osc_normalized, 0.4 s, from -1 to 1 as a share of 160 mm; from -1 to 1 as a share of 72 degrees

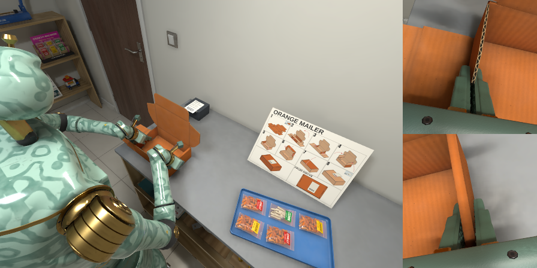R 476 -48 855, 59 1 -81, 0 -100 -2, 12. L 486 201 851, 65 0 -76, -1 -100 0, 3. Base. Camera 62 -488 1657, 56 43 -71, 62 -78 2

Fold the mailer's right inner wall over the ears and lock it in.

[0.001, -0.002, -0.010, -0.004, 0.003, -0.002, 0.92, 0.000, 0.000, 0.000, 0.000, 0.000, 0.000, 1.00, 0.000, 0.000, 0.000]
